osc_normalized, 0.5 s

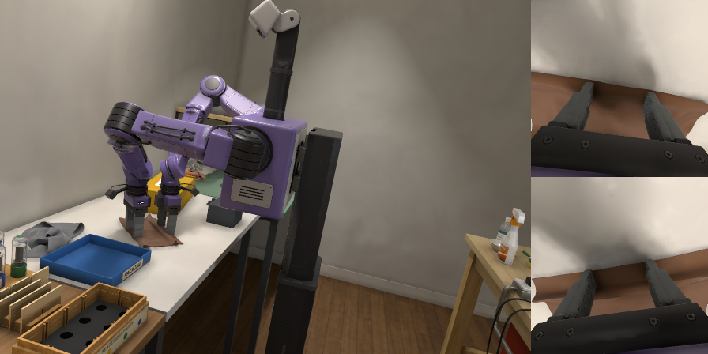R 373 -101 16, 0 0 -100, -73 69 0, 69. L 450 -20 16, -2 -3 -100, 73 -69 0, 69. Base. Camera -146 1205 554, 15 -96 -22, -97 -19 17

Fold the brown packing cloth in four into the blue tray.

[0.001, -0.004, -0.012, 0.000, 0.000, 0.000, -0.48, -0.004, -0.001, -0.014, 0.000, 0.000, 0.000, -0.47, 0.000, 0.000, 0.000]
